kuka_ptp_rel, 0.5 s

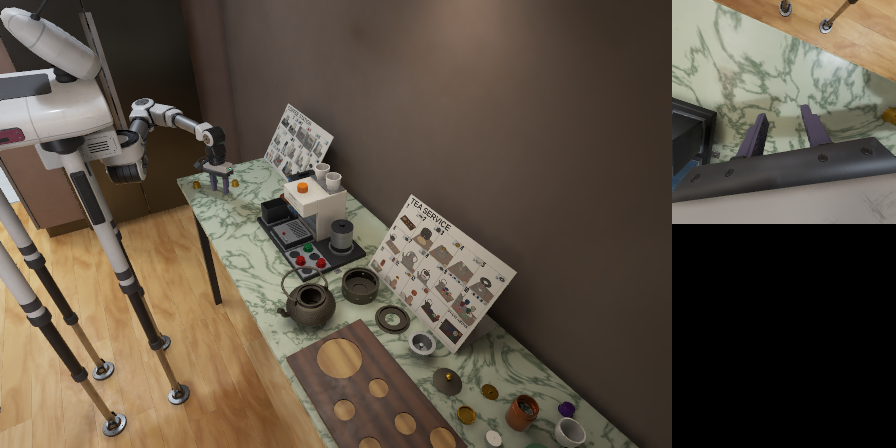R joints -71 97 85 140 77 87 79, 538 -7 107, -6 -5 -100, -54 84 -1, 46. Torso joints 669. Base. Camera 184 -1313 964, 46 64 -62, 83 -55 4

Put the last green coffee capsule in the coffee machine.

PTP_REL {A1 -14.33, A2 -3.16, A3 1.02, A4 -13.55, A5 -2.89, A6 7.53, A7 29.96}
